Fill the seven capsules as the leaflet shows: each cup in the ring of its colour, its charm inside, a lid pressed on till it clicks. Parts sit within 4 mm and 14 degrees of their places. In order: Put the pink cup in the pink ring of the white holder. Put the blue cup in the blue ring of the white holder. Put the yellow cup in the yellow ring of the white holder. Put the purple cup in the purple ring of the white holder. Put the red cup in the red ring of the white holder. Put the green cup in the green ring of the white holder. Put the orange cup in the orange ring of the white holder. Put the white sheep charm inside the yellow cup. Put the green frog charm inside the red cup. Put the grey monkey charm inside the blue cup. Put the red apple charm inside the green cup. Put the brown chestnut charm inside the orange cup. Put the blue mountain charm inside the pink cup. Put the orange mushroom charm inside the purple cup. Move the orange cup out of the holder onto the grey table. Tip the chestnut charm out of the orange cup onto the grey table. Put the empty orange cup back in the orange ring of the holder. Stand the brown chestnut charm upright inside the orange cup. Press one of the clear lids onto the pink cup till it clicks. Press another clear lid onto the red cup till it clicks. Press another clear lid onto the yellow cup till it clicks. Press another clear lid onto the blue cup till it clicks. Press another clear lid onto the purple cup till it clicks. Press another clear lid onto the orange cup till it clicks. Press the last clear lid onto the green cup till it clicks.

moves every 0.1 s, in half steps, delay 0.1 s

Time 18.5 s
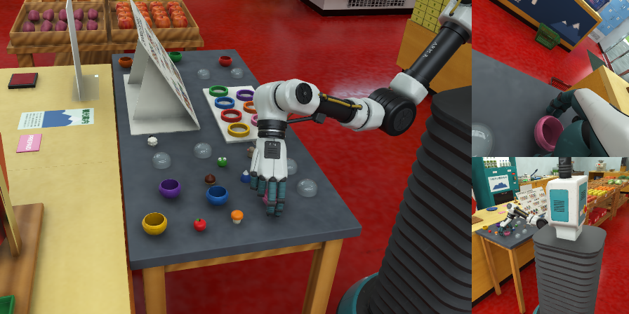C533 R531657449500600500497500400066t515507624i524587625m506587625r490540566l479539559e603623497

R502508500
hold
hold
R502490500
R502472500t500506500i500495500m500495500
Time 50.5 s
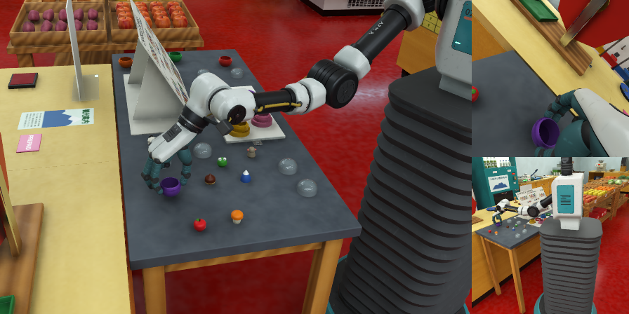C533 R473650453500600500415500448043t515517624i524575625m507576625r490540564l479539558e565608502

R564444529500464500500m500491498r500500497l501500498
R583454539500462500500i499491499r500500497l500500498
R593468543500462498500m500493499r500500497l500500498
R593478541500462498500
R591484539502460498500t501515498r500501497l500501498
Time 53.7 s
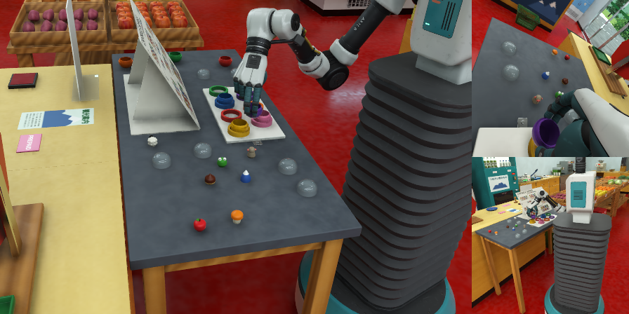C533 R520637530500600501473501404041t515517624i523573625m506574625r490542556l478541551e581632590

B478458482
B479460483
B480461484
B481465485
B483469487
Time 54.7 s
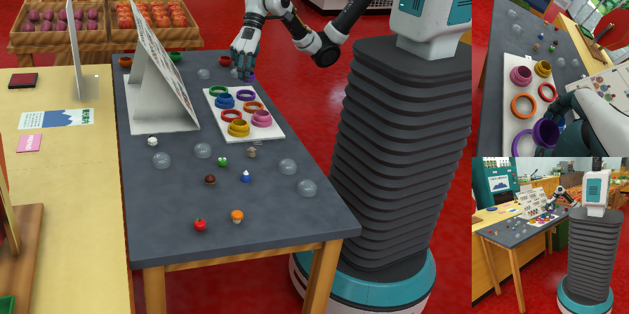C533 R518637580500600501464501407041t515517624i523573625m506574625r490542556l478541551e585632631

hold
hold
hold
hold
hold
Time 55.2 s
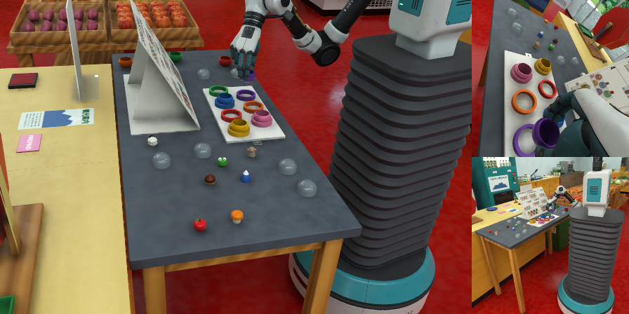C533 R518637581500600501464501407041t515517624i523573625m506574625r490542556l478541551e584632632

hold
hold
hold
R502520498
R502542498
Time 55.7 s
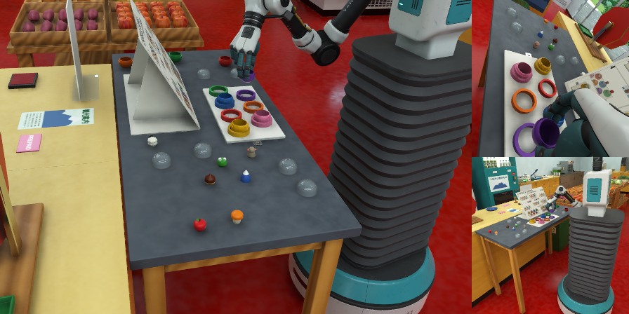C533 R518637581500600501464501407041t515517624i523573625m506574625r490542556l478541551e585632632

R504554498498502500500
R504550496
R502538498
R502526498
R502514498
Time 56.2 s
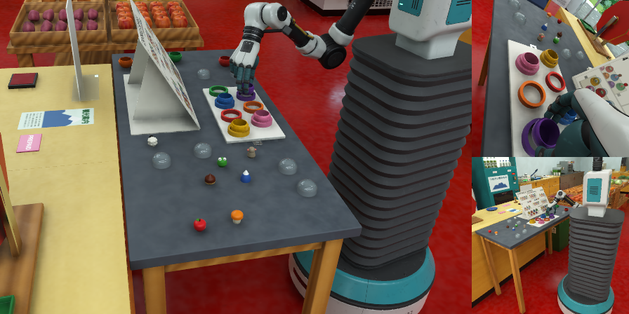C533 R518650581500600500463500407041t515517624i523573625m506574625r490542556l478541551e591635632

R502506498t500511498i500495499m500495498r500501500
R502500498t500504500i500498500m500498500
Rt500499500i500501500m500501500r500499500
Rt500497500i500503500m500503500r500499500
R502500500t500496500i500505500m500505500
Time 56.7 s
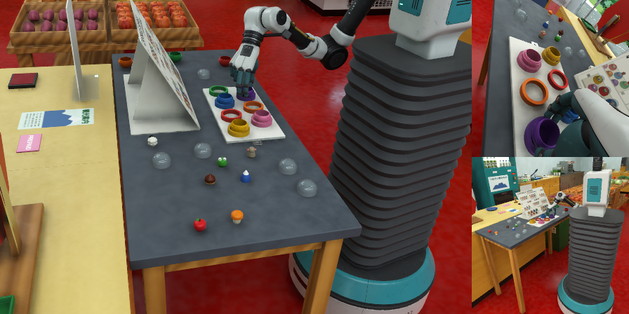C533 R518651581500600500463500407046t514515624i524575625m506576625r490542556l478541551e592635631

Rt501494500i500508500m500508500r500500503l500500503
Rt501496500i500506500m500506500r500499504l500499503
Rt501499500m500503500r500499507l501498506
Rt500501500l500499503
Rr500499504l500500503
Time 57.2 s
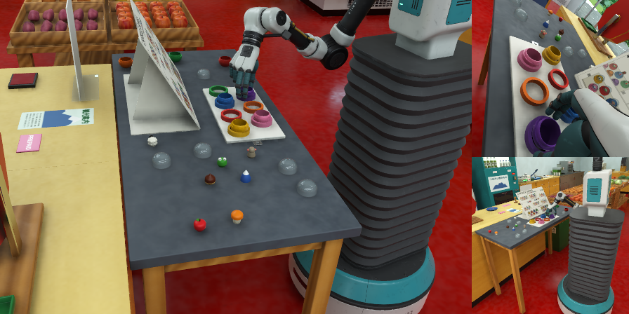C533 R518652581500600500463500407057t515511624i524582625m506583625r490541563l478540556e592635632

R502496496r500500502l500500502
Rr500500502
hold
Rl501500501
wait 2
R502472500500496500500
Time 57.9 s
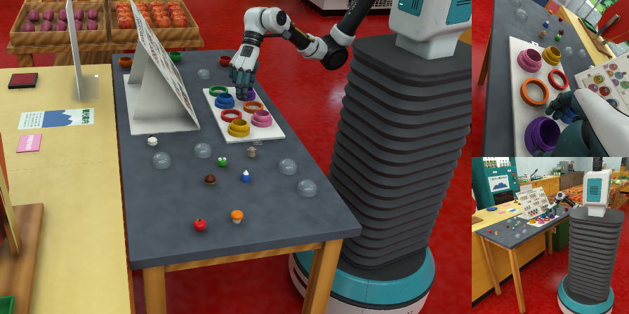C533 R518652581500600500463500407056t515511624i524582625m506583625r490540566l479540559e592635631

R500448508500492500500t500497500i500503500m500502500
R489446540500488500500
R481464578500486500500m500502500
R477482604500486500500
R474490612500486500500
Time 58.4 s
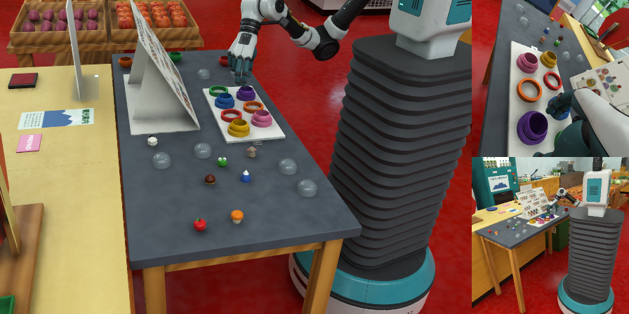C533 R515643591500600500471500404061t515509625i524585625m506585625r490540566l479540559e583624654

R474496612500486500500
R472496610500486500500
R472496610500486500500
R472496612500486500500
R472496612500486500500
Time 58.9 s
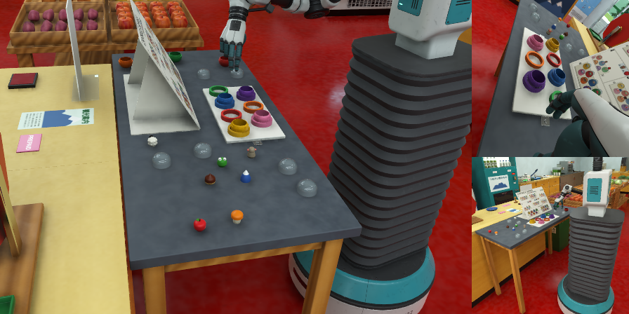C533 R508642620500600500484500401062t515509624i524585625m506585625r490540566l479540559e580597682

R474496610500486500500
R475496606500486500500
R477496598500488500500
R483498576500490500500
R489498552502492500500
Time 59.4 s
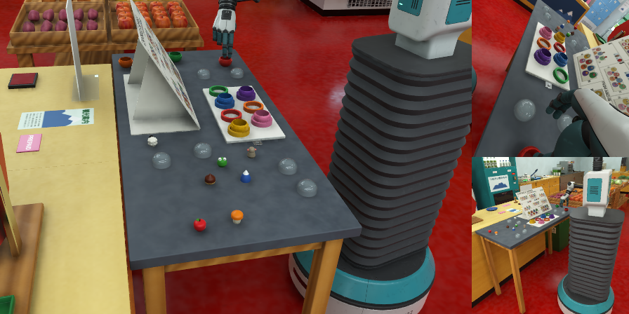C533 R501642647500600499495499400062t515509624i524585625m506585625r490540566l479540559e577587685

R498498524
hold
R502496500
hold
hold
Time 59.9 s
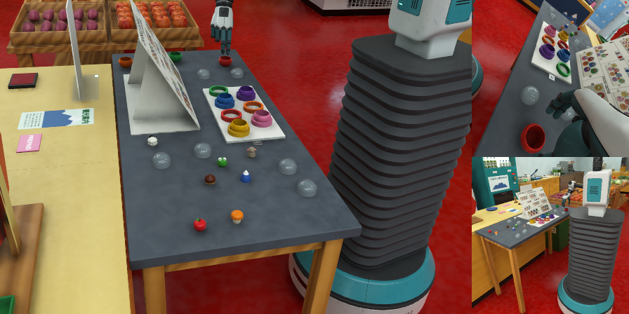C533 R500642652500600500498500400062t515509624i524585625m506585625r490540566l479540559e576588684

R502514498
R504530498
R504540498
R504538498
R504532496500500500500
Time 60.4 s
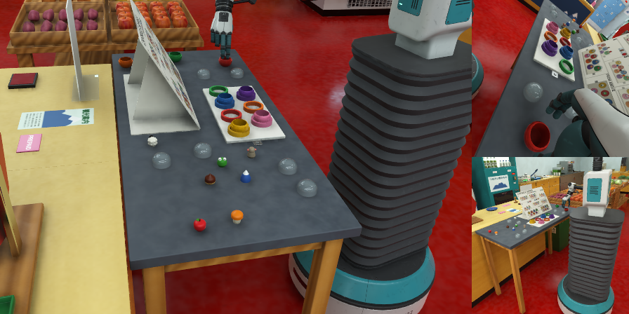C533 R500649652500600500498500400062t515509624i524585625m506585625r490540566l479540559e576593681

R504522498t500505500i500495500m500495500
R502512498
Rt500505500i500495500m500495500
Rt500504500i500495500m500495500
Rt500504500i500495500m500495500
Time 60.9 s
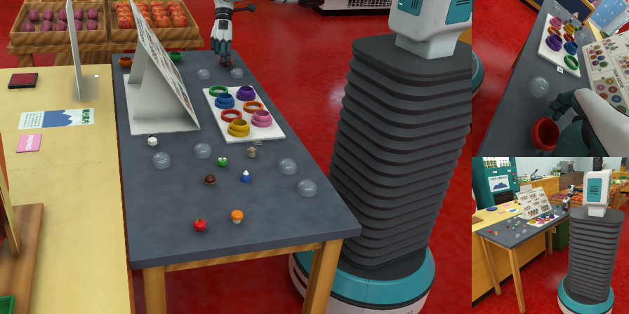C533 R500654652500600500498500400051t515513625i524580625m506580625r490540566l479540559e576596680

Rt500504500i500495500m500495500
Rt500504500i500495500m500495500
Rt500501500i500499500m500499500
R502484498500502500500t500506499i499498499m500498499r500500499
R502460498500504500500t501512498i499496499m500496498r500500497l500500498
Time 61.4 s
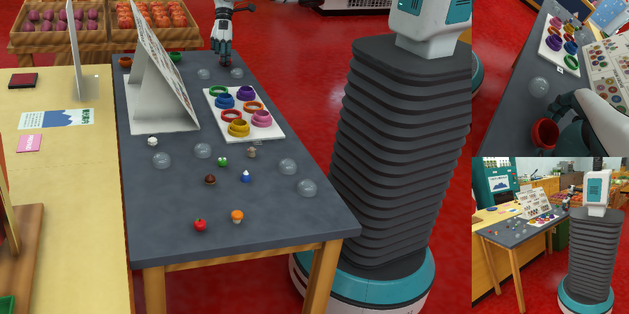C533 R500653651500600500497500400045t515515625i524575625m506575625r490540566l479540559e576596680

R504446476500506500500t501515497i499493499m500494498
R507448440500508500500t501514498r500500497l500500497
R509462406500510500500t500514498i500491499m500492499r500500497
R508474392500510500500l501501498
R508484384498510500500r500500497l501501498
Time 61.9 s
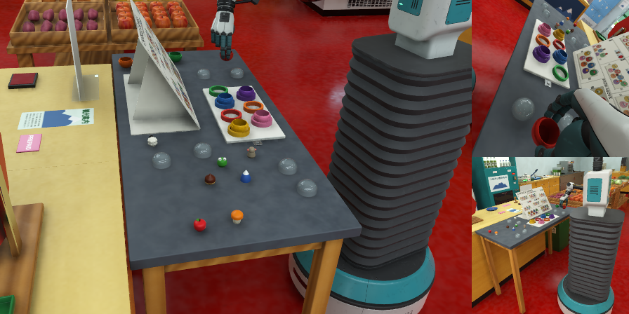C533 R501643636500600501490501400042t515518624i524574625m507574625r490540561l479540555e577594681

R508490384498510500500t501514498i499493499l500501498
R508494384500512500500r500501497l500500498
R508494384500512500500
R508494384500510502500r500501498l500501498
R510496384500510502500
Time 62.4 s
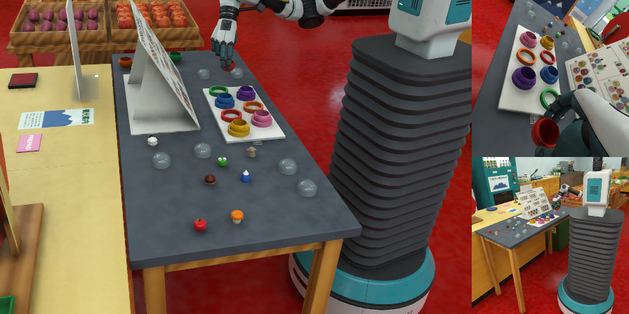C533 R503642607500600500481500402041t515518624i524574625m507574625r490541558l479541552e575615660

R510496384500510500500
R510496386500510500500r499501499
R508496386500510500500
R508498386500510502500
R510496386500510502500
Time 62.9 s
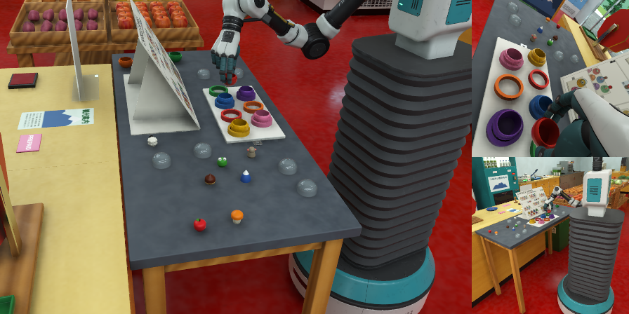C533 R504642577500600499472500404041t515518624i524574625m507574625r490542556l478542551e576627625

R510496386500510500500
R510496388500508500500
R509496394500508502500
R509496408500508502500
R507496432502506502500
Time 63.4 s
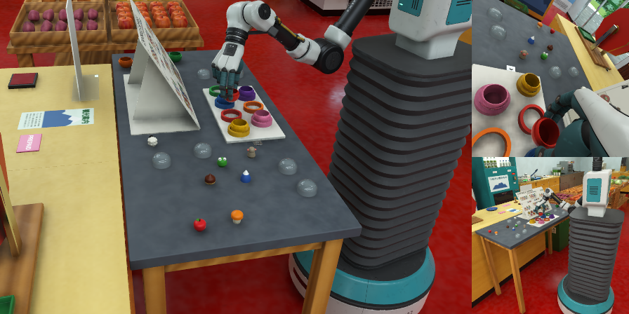C533 R506642550500600499464499407041t515518624i524574625m507574625r490542556l478542551e581626595

R505496460
R502498482500502500500
hold
hold
hold
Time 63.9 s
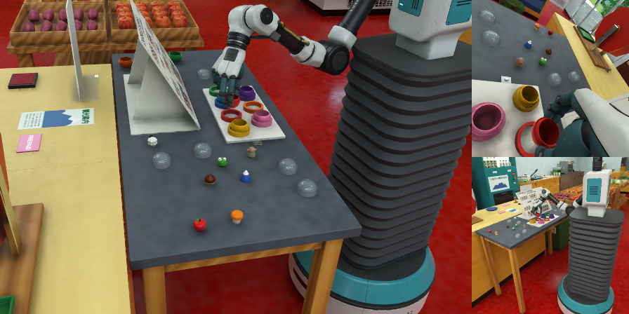C533 R506642545501600500463500407041t515518624i524574625m507574625r490542556l478542551e582624589

R504512500500500502500
R506526500
R506534500t502514498m499493498r500501499
R506530500500498500500
R504524500
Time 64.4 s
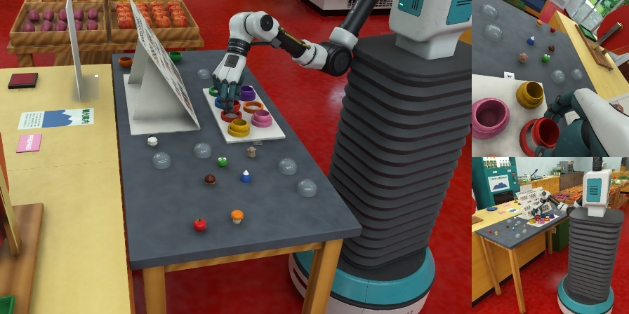C533 R507648545500600500463500407041t516518624i524574625m506574625r490543556l478542551e584626591

R502518500
R502510498
R502504498t501511498i499495499m500495498
Rt500504500i500498500m500498500
R502498500t500499500i500501500m500501500
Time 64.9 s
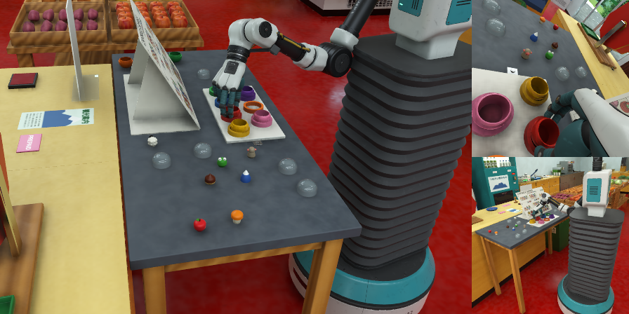C533 R507651545500600500463500407042t516517624i524574625m506574625r490543556l478542551e585627591

Rt500497500i500503500m500503500
Rt500495500i500505500m500505500
Rt500494500i500508500m500508500r500498504l501498502
Rt499497500i500505500m500506500r500499504l500499503
Rm500503500r500498507l500498506
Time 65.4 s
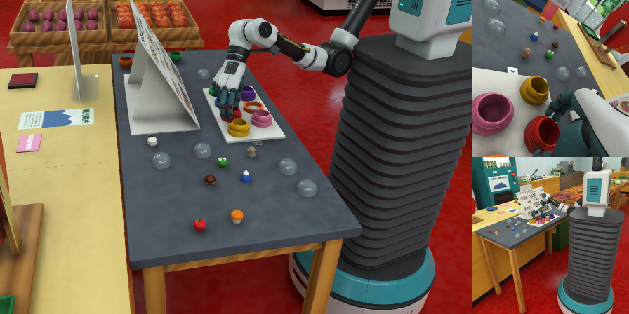C533 R507652545500600500463500407057t516511624i524582626m506582625r490541559l479540553e585627591

R504484500500504502500
R504462500500510502500r500500504l500500503
R500450520500518500500t500497500i500503500m500503500r500500502l501500502
R491454556500526500500r500500502
R487472588502528500500t500498500m500502500
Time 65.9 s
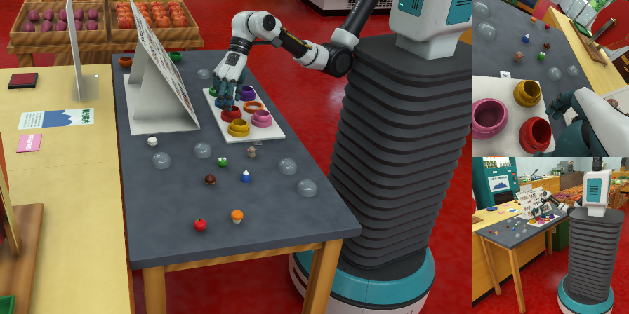C533 R506644550499600500453499412061t515509624i524585626m506585625r490540565l479539559e585627593

R485486604500528500500r500500501l500500501
R482494610500530500500
R482496610500530500500
R481496606500528500500
R477496606500528500500
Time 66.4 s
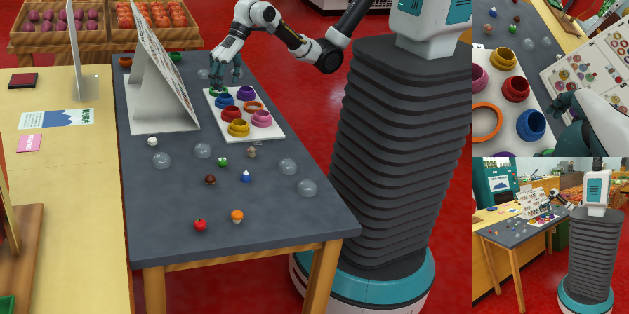C533 R501643577499600500432499427062t515508624i524585626m506585625r490540566l479539559e583632618

R473496606500530500500
R469496606502530500500
R465496604502528500500
R461496599500528500500
R455496601500528500500
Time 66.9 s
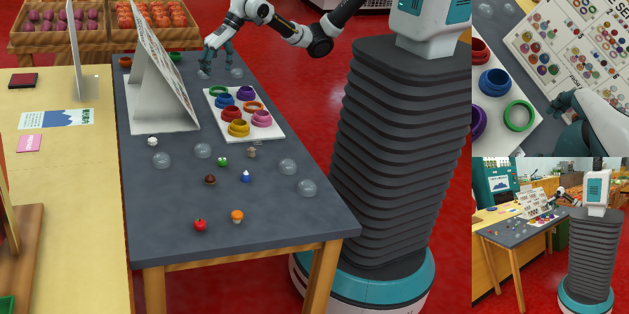C533 R492642604500600500416500446062t515508624i524585626m506585625r490540566l479539559e580626645

R451496597500528500500
R445494595500530502500
R443496591500530502500
R439496589502528502500
R435494587502528500500
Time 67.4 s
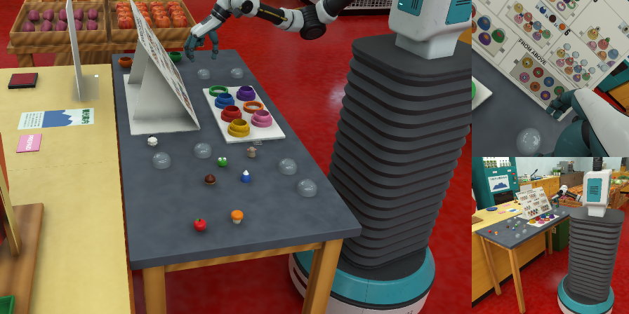C533 R477642629500600500405500469062t515508624i524585626m506585625r490540566l479539559e574616658

R431494585500530500500
R429496583500530502500
R431496579502528502500
R435496575502526502500
R445494561502522502500
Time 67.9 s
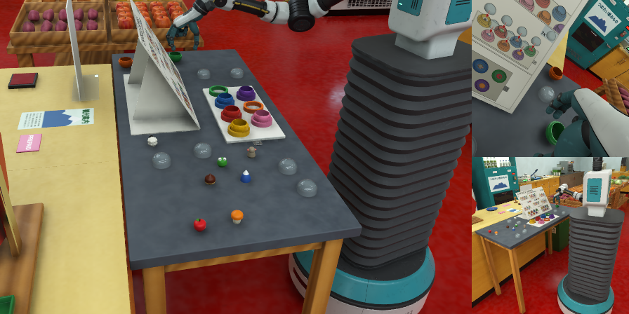C533 R459642650500600500400500494062t515508624i524585626m506585625r490540566l479539559e562608652

R461496543502518502500
R478496526
R492496510502504500500
hold
hold
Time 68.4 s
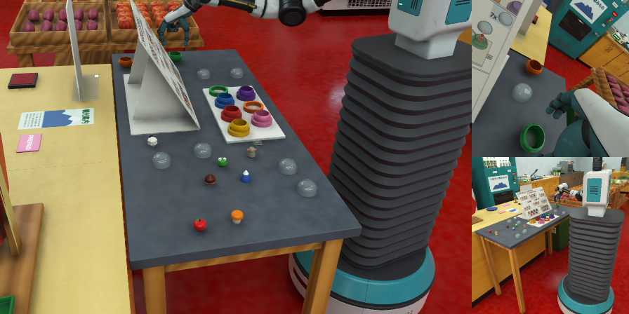C533 R453642657500600500400500503062t515508624i524585626m506585625r490540566l479539559e556603648

hold
hold
R504514498
R502530498500500502500
R504542496
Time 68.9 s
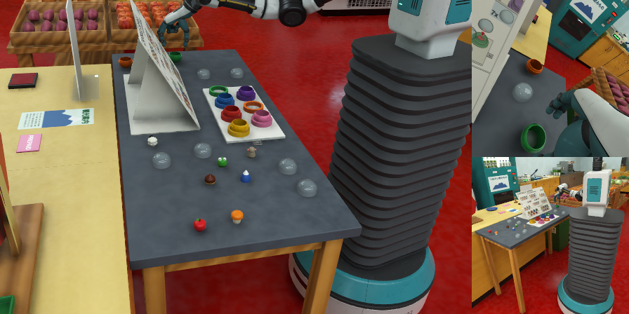C533 R453646657500600500400500503062t515508624i524585626m506585625r490540566l479539559e557604647

R502538498
R504532498
R504522498t500505500i500495500m500495500
R504512498
Rt500505500m500495500
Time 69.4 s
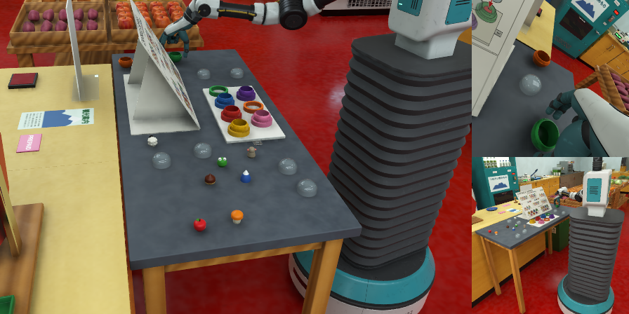C533 R453654656500600500400500503055t515512624i524581626m506582625r490540566l479539559e557605645

R502496500t500504500i500495500m500495500
R504496500t500504500i500495500m500495500
Rt500504500i500495500m500495500
Rt500504500i500495500m500495500
Rt500499500i500494500m501500500
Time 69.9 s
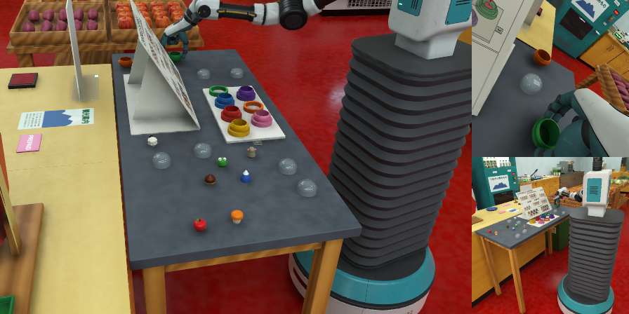C533 R453654656499600500400499503045t515515625i524575626m506576626r490540566l479539559e557605645

Rt500503499i500498499m500499499
Rt501510499i499497499m500496499r500500498l500500498
Rt501517498i499496499m500493499r500500497
R506494500i499494499m500493498l501500497
Rt501515498i499492499m500492498r500500497
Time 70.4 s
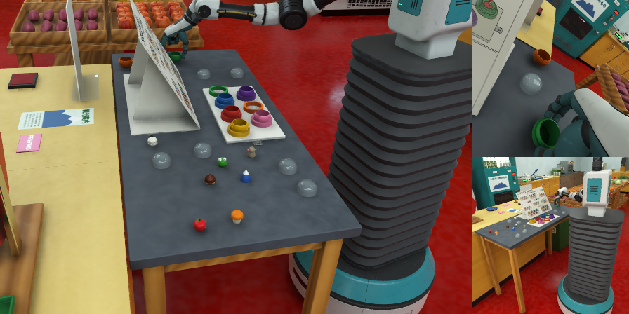C533 R453654657499600500400499503042t515517624i524575625m506575625r490540563l479539557e557605645

Ri499491499m500491498r500500497l501501498
R502496498m500492498l501501498
Ri500493499r500500497l500500498
R504482496l500500498
R506458496500498500500
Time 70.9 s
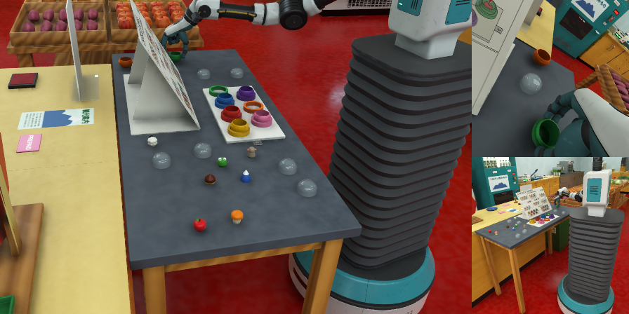C533 R453653656499600500400499503042t515517625i524573626m507574625r490540559l479540554e557605645

R516440480500496500500r500501498l500501498
R533438452500494500500
R549448425500494500500
R557462409500494500500r500501499l500501499
R561476401498494498500
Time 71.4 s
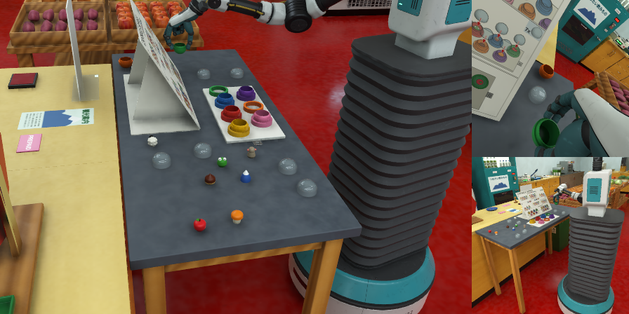C533 R461641643499600501400499498042t515517625i524573626m507574625r490541557l478541552e564611650

R561484401498494498500
R561490401498492498500r499501499
R561494401500492500500
R561496399500494500500
R561498399500494498500
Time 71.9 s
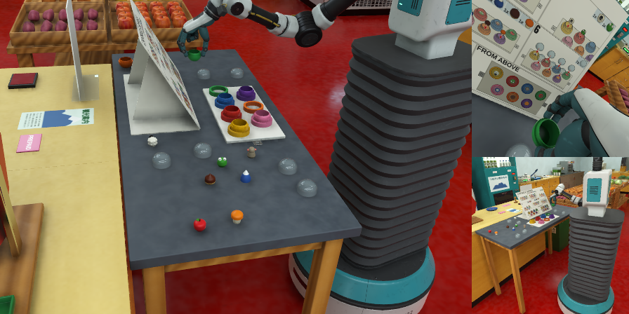C533 R476639619499600500400499493042t515517625i524573626m507574625r490542556l478542551e572622641

R559500401498494498500
R561502403500492498500
R559506405
R557508409500494500500
R549508423
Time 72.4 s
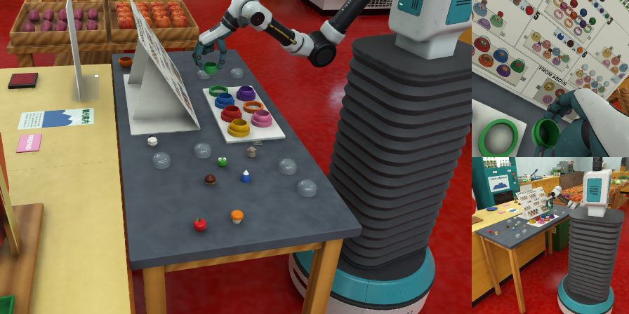C533 R491641594499600500401499488042t515517625i524573626m507574625r490542556l478542551e582631618

R537506443500496500500
R523502464
R510498484500498498500
hold
hold
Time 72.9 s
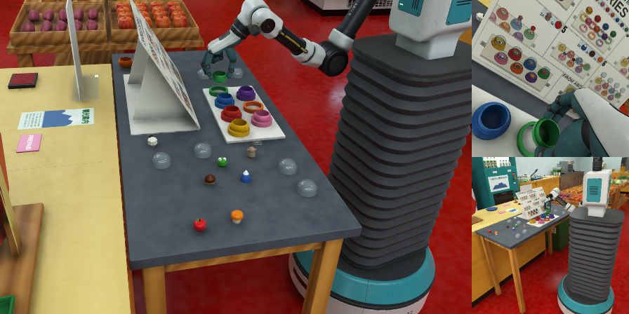C533 R496642586500600500401500485042t515517625i524573626m507574625r490542556l478542551e586632609

hold
hold
hold
R502498498
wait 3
R502512500
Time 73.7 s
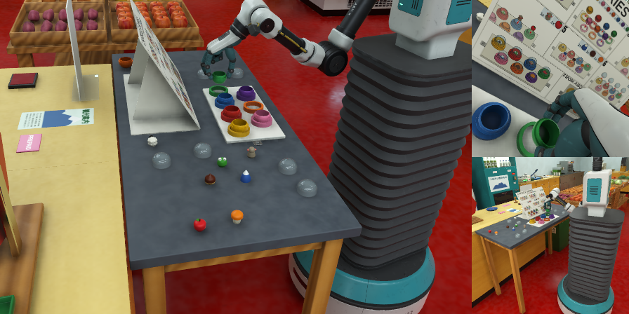C533 R496642586500600500401500485042t515517625i524573626m507574625r490542556l478542551e586632609

R502526500500500502500
R502532502
R502528502
R502524500
R502518498
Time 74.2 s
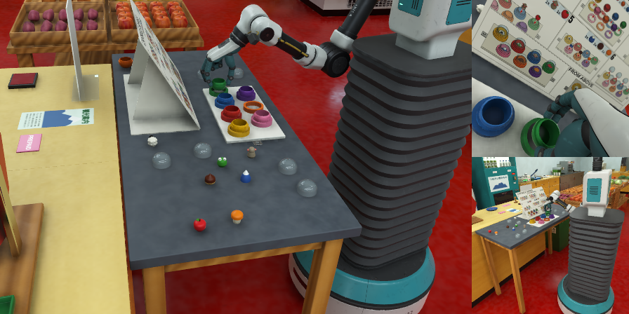C533 R496650586500600500401500485042t515517625i524573626m507574625r490542556l478542551e589634611

R502510498
Rt500511498i499495499m500495499
R502500500t500504500i500498500m500498500
Rt500499500i500501500m500501500
Rt500497500i500503500m500503500
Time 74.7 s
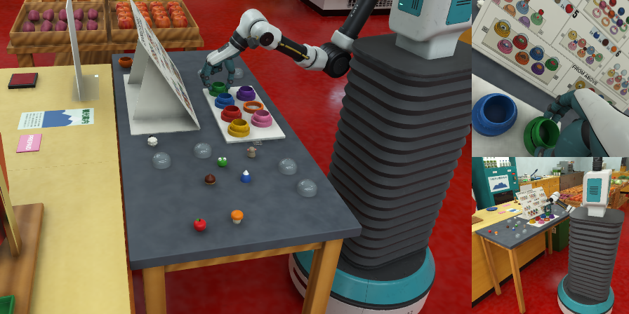C533 R496651586499600500401499485043t515516625i524574626m507575626r490542556l478542551e590634611

Rt500495500i500505500m500505500
Rt500494500i500509500m500508500r500500503l501498502
Rt500497500i500506500m500505500r500499504l500499503
Rr500498507l501498506
R504484498500498500500t500501500r500500504
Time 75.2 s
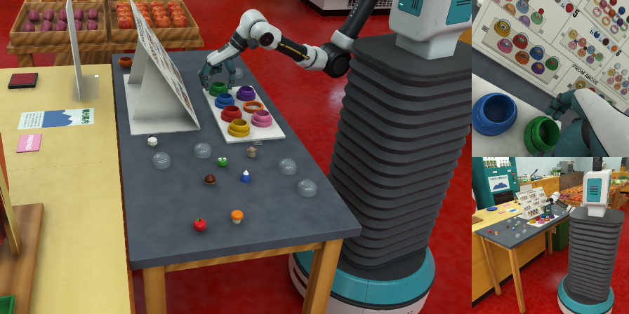C533 R496652586500600500401500485057t515510625i524583626m507582625r490542559l478540554e590634611

R504464498500496500500i499500500r500501503l500500503
R496446514500494500500t500498500i499503500m500503500r500500502l500500502
R483444542500494500500
R471452570500492500500
R463468587500492500500r500499501l501500501
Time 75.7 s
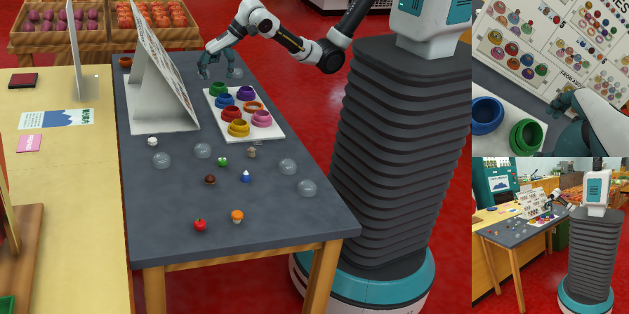C533 R492641594500600500402500481061t515509625i523585626m507585625r490541564l478539559e582632620

R461482595500492500500
R461488595500492500500r500499501
R461490593500492500500r500500501
R461492593500492502500
R461494597500492502500
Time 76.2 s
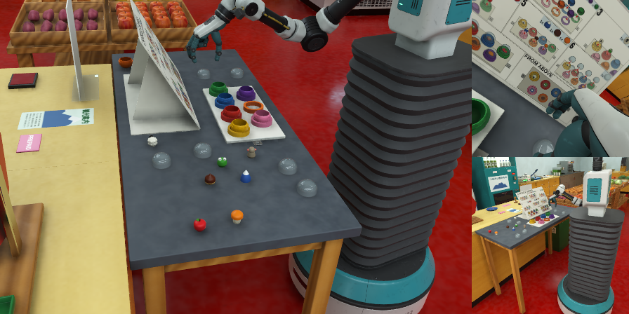C533 R481639618500600500404500473062t515509625i523585626m507585625r490540566l479539560e575621649

R461496597500492500500
R461496593500492500500
R463496587500492502500
R469496572500494502500
R477494554500496502500
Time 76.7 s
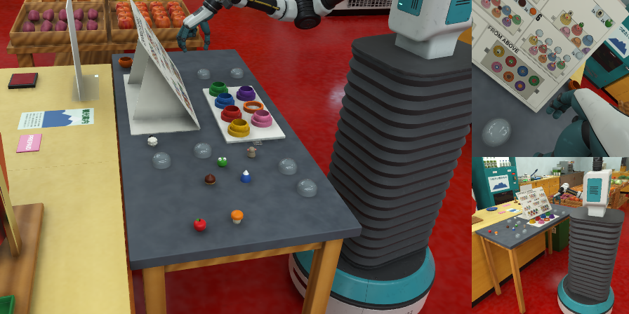C533 R471639641500600500406500467062t515509625i523585626m507585625r490540566l479539560e571608664

R488494532
hold
R502496502500500500500
hold
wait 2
B500496503
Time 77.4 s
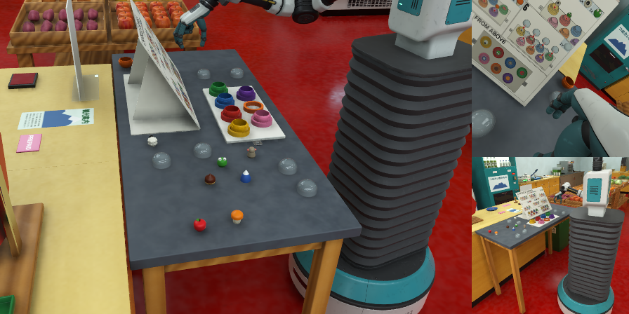C533 R469639646500600500406500466062t515509625i523585626m507585625r490540566l479539560e570606665

B501489507
B501480513
B502472518
B503465523
B503460526
